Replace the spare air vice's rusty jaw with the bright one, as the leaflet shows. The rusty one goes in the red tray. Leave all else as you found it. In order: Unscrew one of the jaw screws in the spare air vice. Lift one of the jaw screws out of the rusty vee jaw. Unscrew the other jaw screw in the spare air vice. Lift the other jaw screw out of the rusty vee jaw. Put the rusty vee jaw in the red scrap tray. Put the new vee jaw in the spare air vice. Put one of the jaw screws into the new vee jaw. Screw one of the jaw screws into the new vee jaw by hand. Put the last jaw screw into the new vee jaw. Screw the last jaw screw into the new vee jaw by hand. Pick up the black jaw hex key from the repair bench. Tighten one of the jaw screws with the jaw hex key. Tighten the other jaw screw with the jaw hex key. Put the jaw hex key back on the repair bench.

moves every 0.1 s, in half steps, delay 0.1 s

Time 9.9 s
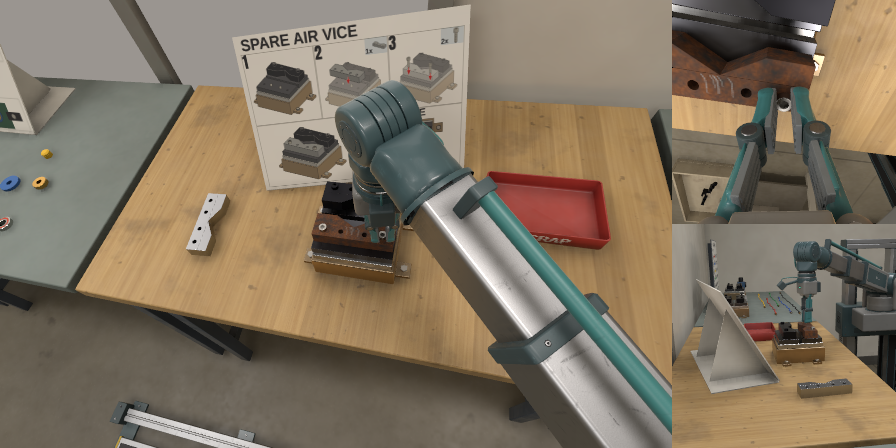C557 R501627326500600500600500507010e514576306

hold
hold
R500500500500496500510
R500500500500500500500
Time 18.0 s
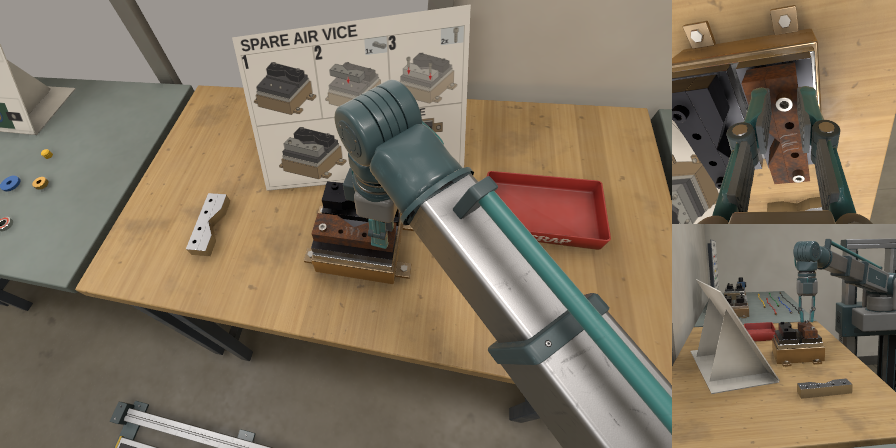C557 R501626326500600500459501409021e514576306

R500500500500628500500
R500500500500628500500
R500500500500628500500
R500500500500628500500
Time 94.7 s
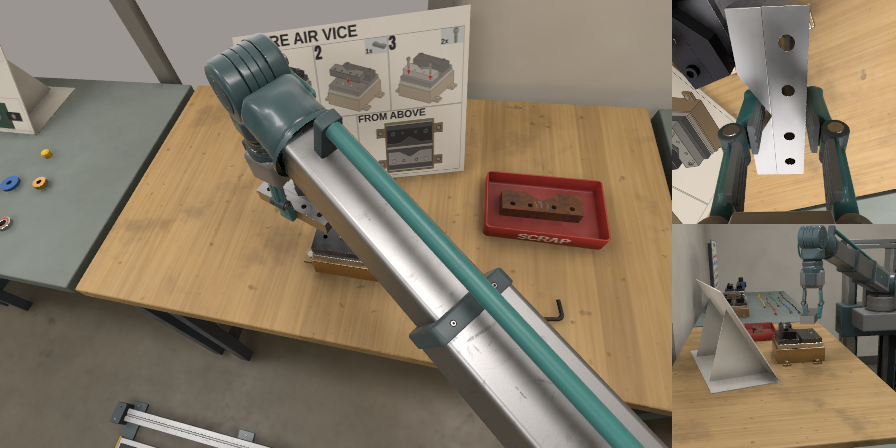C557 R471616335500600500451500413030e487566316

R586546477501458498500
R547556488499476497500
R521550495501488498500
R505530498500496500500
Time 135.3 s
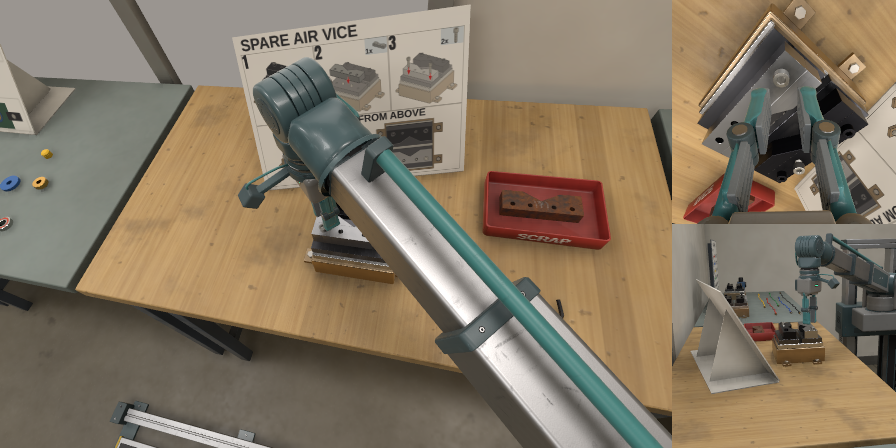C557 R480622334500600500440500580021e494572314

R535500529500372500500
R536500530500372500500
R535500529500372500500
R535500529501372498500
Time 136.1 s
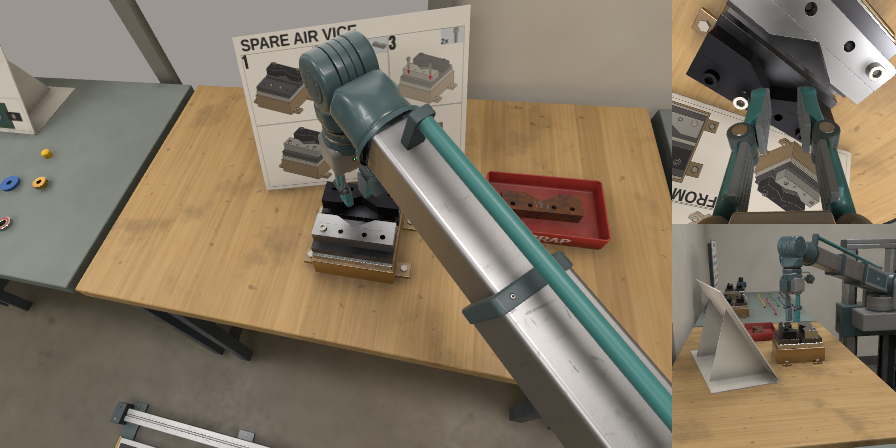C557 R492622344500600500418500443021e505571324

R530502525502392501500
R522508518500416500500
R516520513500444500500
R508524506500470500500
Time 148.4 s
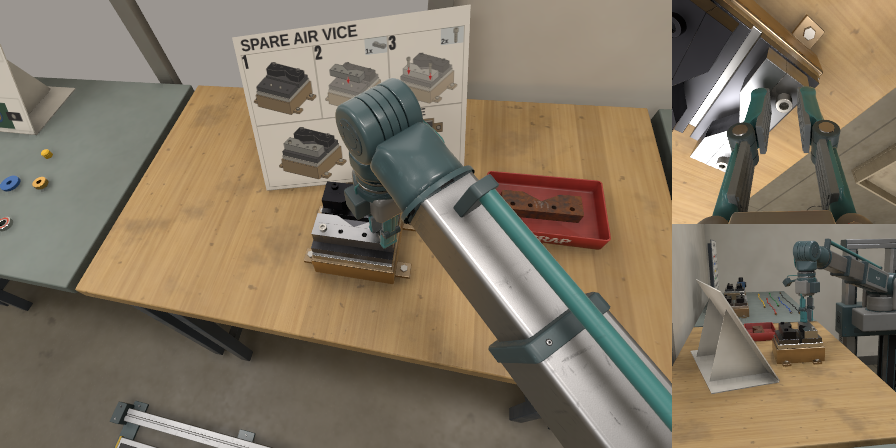C557 R501626326500600500557500418021e514575306

R501500498500372500500
R501500498500372500500
R500500500500380500479
R500500500500418500500
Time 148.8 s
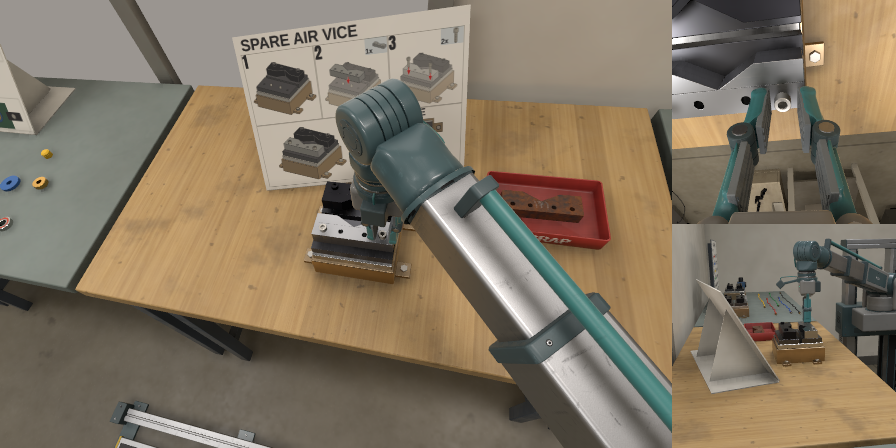C557 R501626326500600500600500490021e514575306

R500500500500470500500
R500500500500538500500
R500500500500592500500
R500500500500624500500
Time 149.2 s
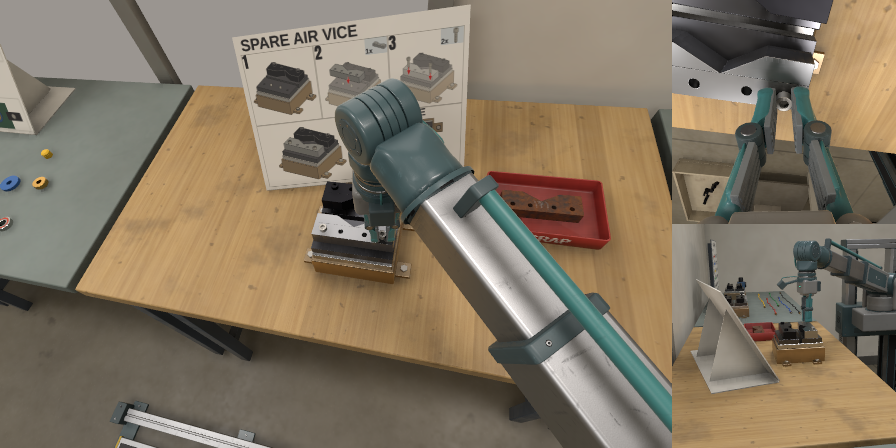C557 R501626326500600500599500484011e514575306

R500500500500634500500
R502500501500636500500
R502500501500636500500
R502502501500636500500
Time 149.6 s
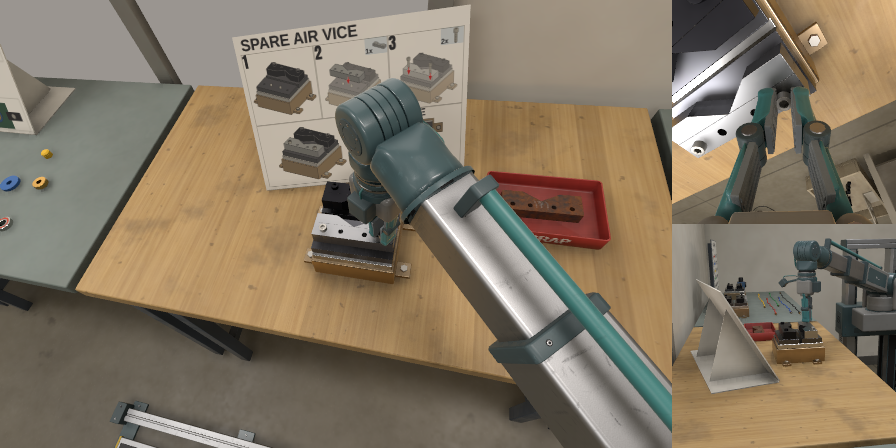C557 R501626326500600500564500423011e514575306

R502502501500636500500
R503502499500638500500
R503502499500638500500
R503502499500636500500
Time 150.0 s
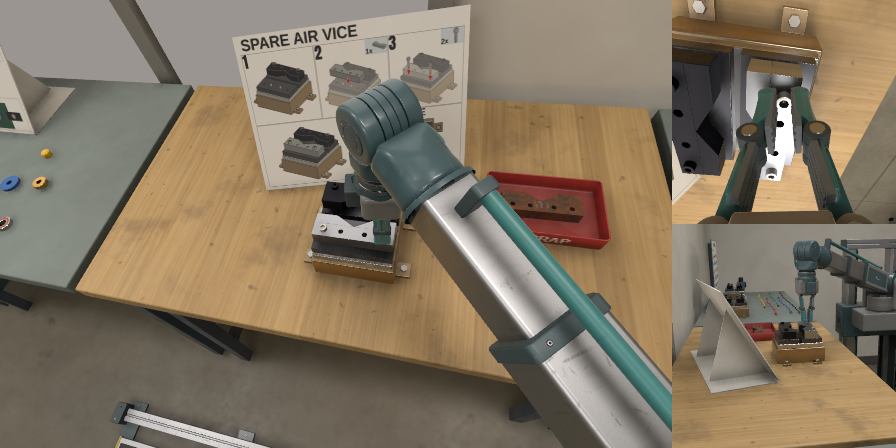C557 R501626326499600500487500401010e515575306

R503502499498636499500
R503502499498636499500
R501502498498636499500
R501502498498636499500
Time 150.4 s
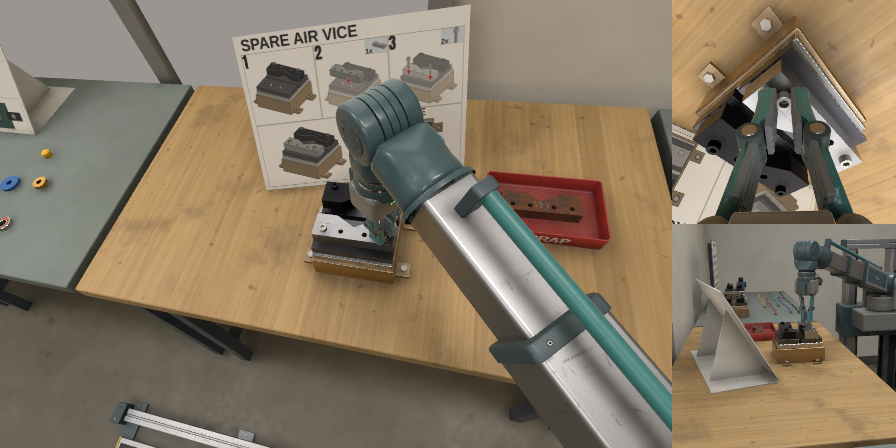C557 R501626326500600500418500443010e515575306

R501502498498636499500
R501502498500638500500
R501502498500638500500
R501502498500636500500
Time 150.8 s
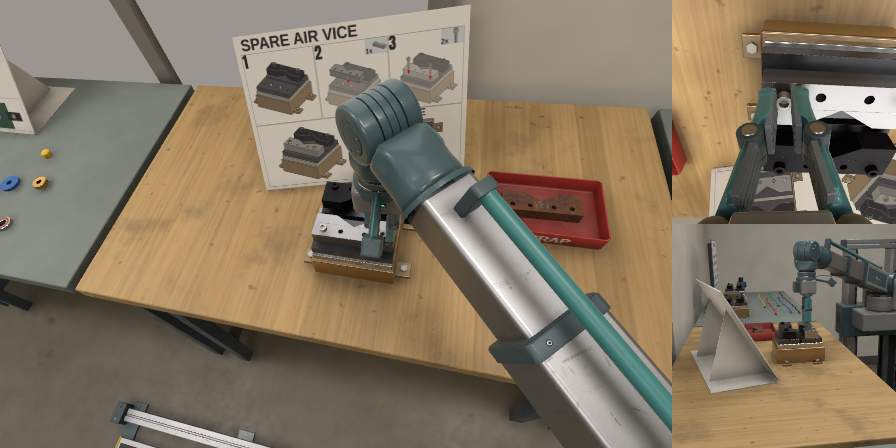C557 R501626326500600500402500522010e514575306

R501502498498636499500
R501502498498636499500
R501502498500636500500
R501502498500636500500
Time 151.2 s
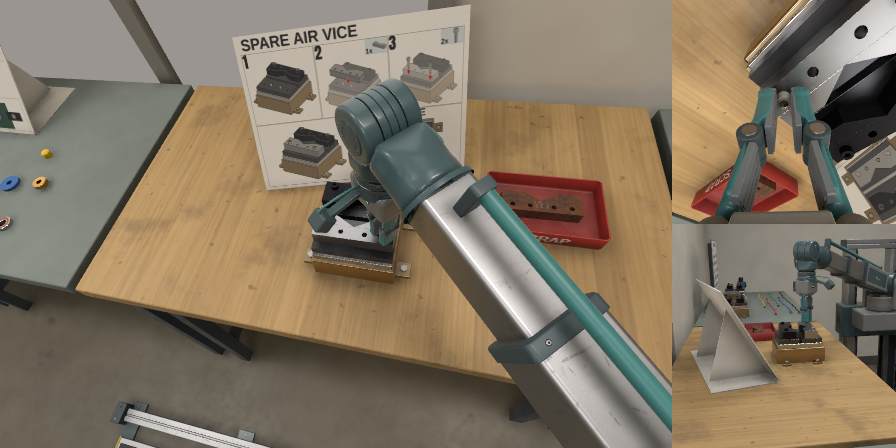C557 R501626326500600500459500591010e514575306

R501502498500636500500
R500502500500636500500
R500502500500630500500
R500502500500592500500
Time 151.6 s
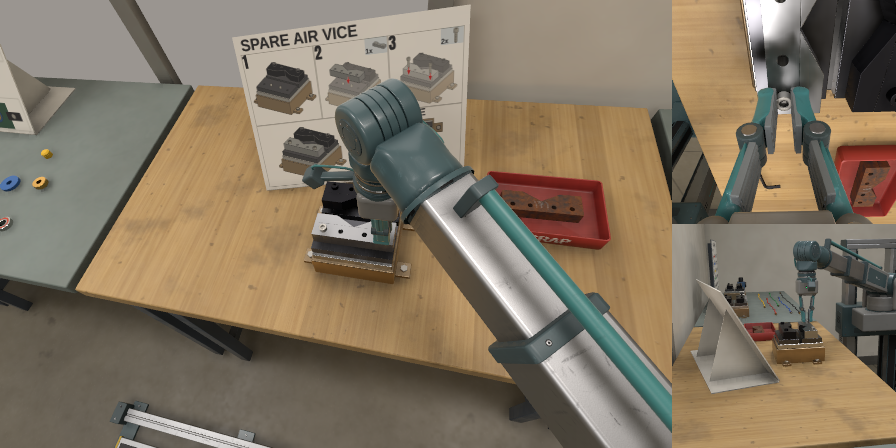C557 R501626326500600500529500596010e514575306

hold
hold
hold
hold
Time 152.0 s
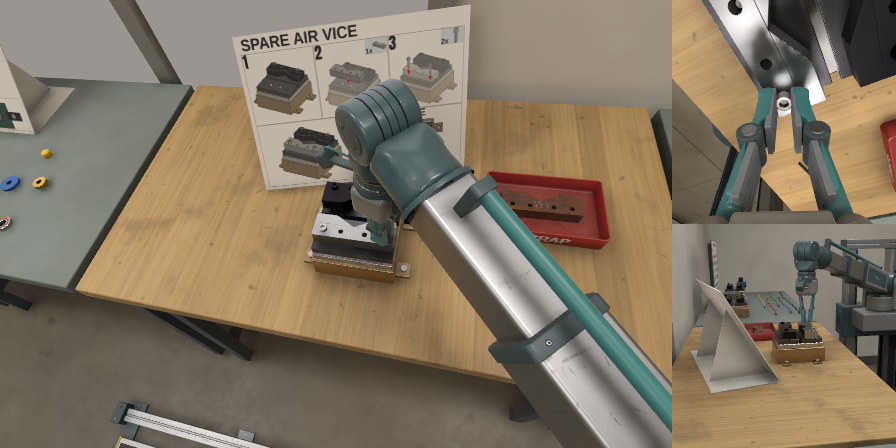C557 R501626326500600500557500582010e514575306

R500502500500504500510
R500502500500498500500
R500502500500462500500
R500502500500418500500
R500500500500386500500
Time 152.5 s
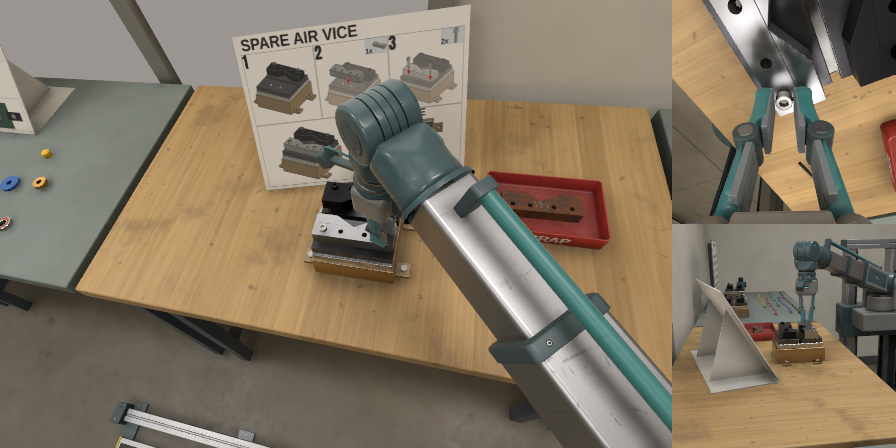C557 R501626326500600500553500585020e514576306

R500498500500374500500
R500500500500372500500
R500500500500372500500
R500500500500372500500
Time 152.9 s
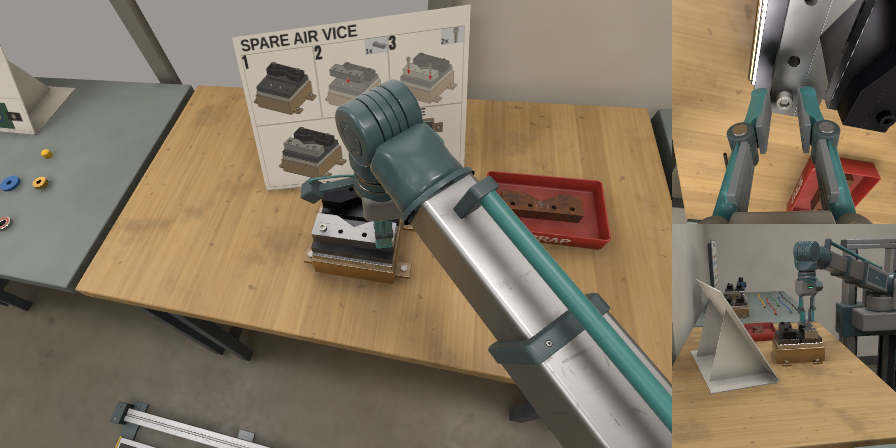C557 R501626326500600500485500599021e514576306

R500500500500372500500
R500500500500372500500
R500500500500372500500
R500500500500372500500
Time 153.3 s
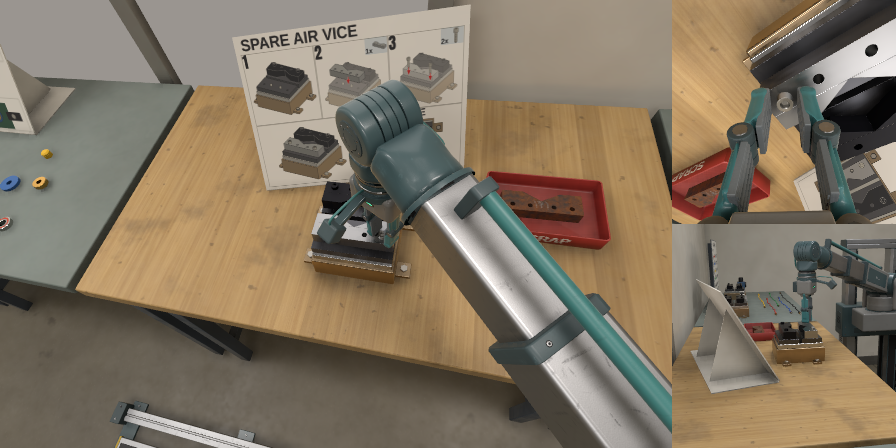C557 R501626326500600500420500560021e514576305

R500500500500372500500
R500500500500372500500
R500500500500372500500
R500500500500372500500
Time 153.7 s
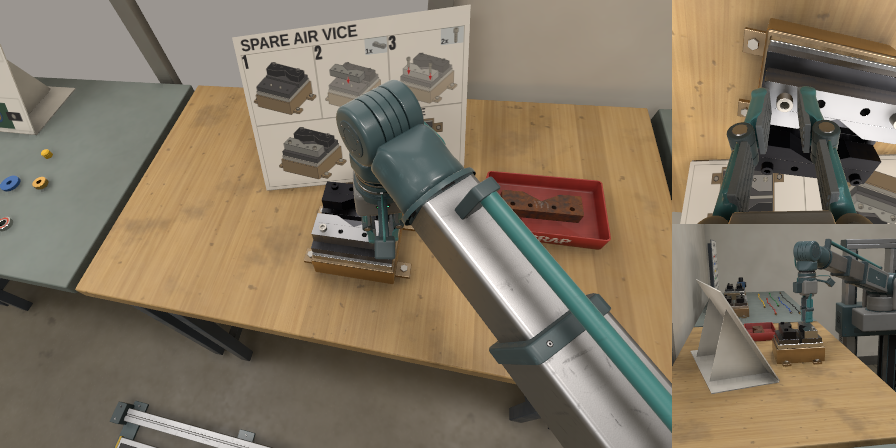C557 R501626326500600500401500486021e515576305

R500500500500372500500
R500500500501372498500
R500500500501372498500
R500500500500372500500
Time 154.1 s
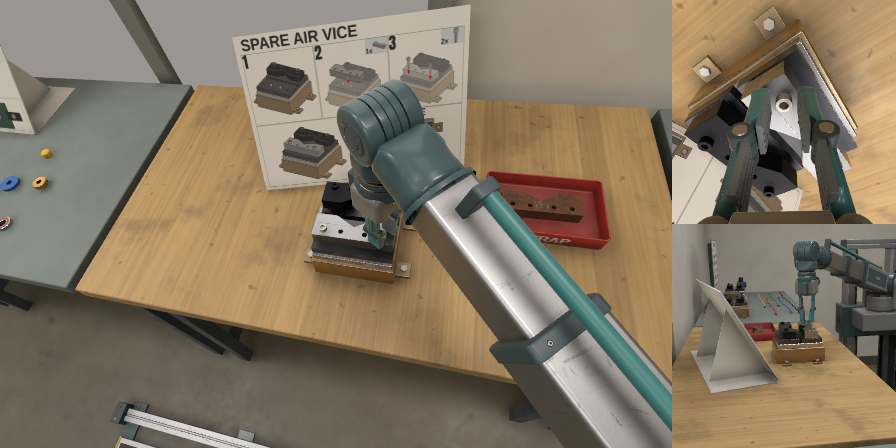C557 R501626326500600500439500421021e515576305

R500500500500372500500
R500500500500372500500
R500500500500372500500
R500500500500372500500
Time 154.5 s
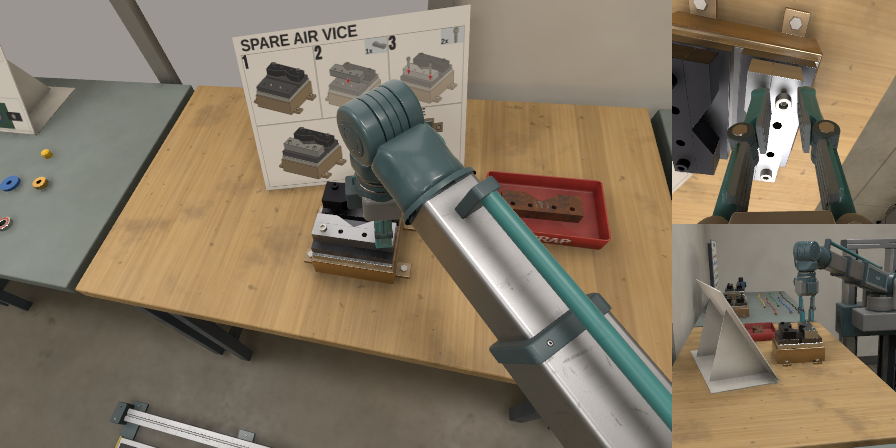C557 R501626326500600500512500401021e515576305

R500500500500372500500
R500500500500372500500
R500500500500372500500
R500500500500372500500
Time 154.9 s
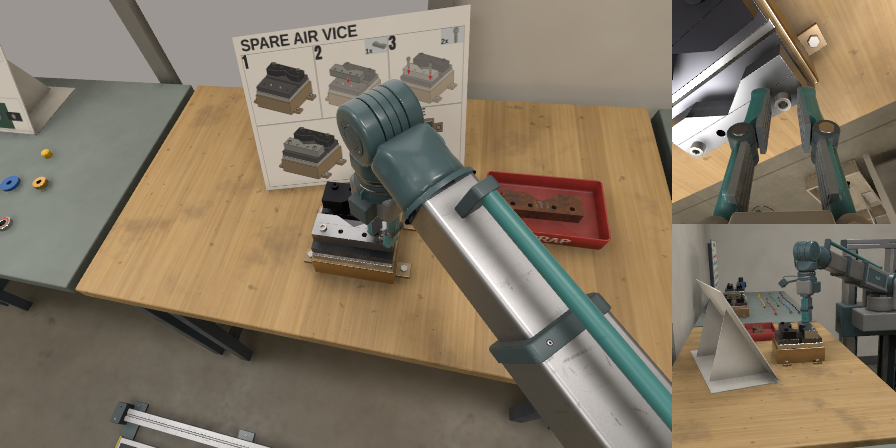C557 R501626326500600500578500438021e515576306

R500500500500380500479
R500500500500418500500
R500500500500470500500
R500500500500538500500
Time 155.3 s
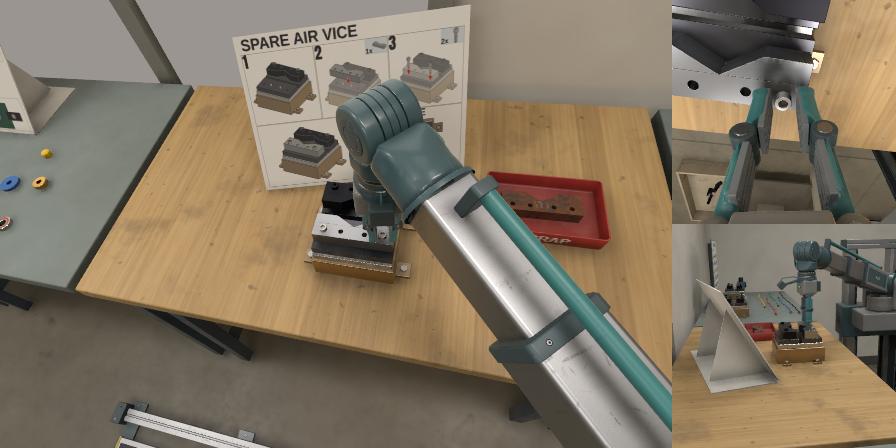C557 R501626326500600500600500503014e514575306

R500502500500592500500
R500502500500624500500
R502502501500634500500
R502502501500636500500
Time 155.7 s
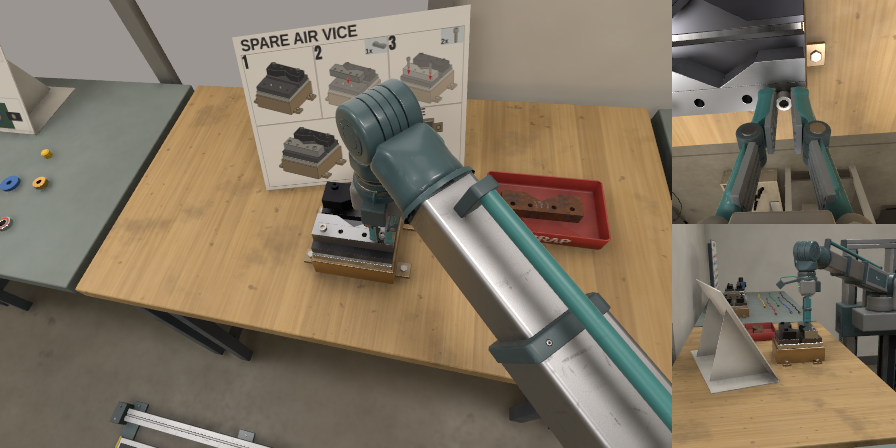C557 R501626326500600500593500464011e514575306

R502502501500636500500
R502502501500636500500
R502502501501636498500
R502502501498638499500
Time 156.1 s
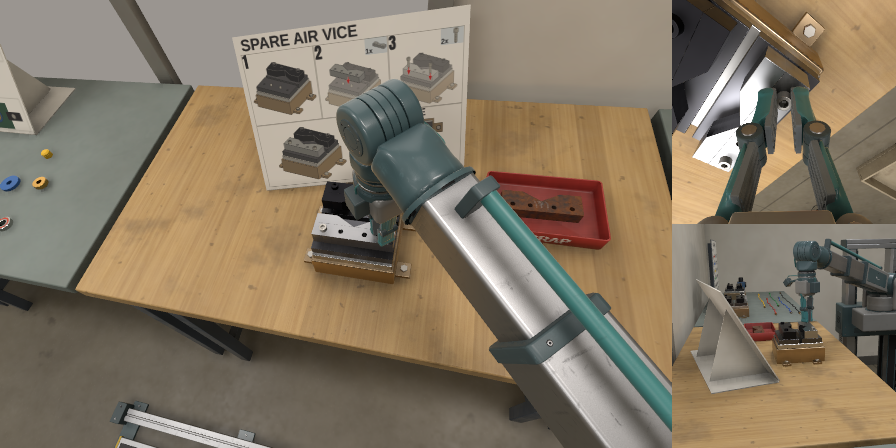C557 R501626326499600500538500407010e515575306

R503502499498638499500
R503502499500636500500
R503502499500636500500
R503502499498636499500
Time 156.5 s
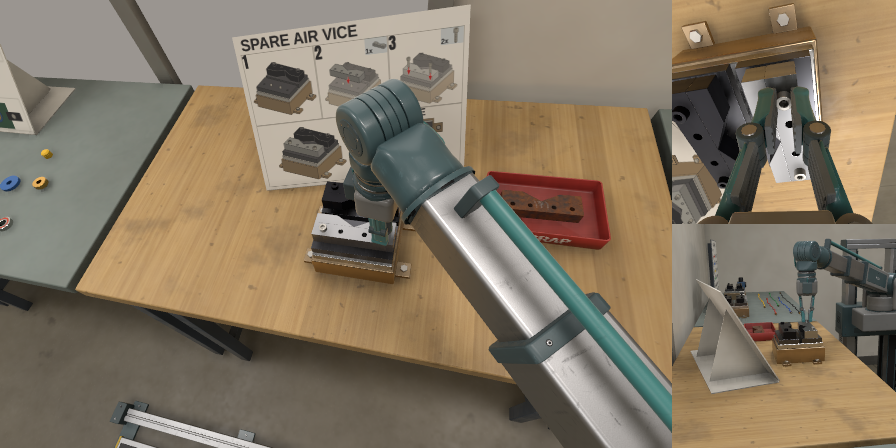C557 R501626326500600501448500415010e515575305

R503502499498636499500
R503502499498636499500
R501502498500636500500
R501502498500638500500
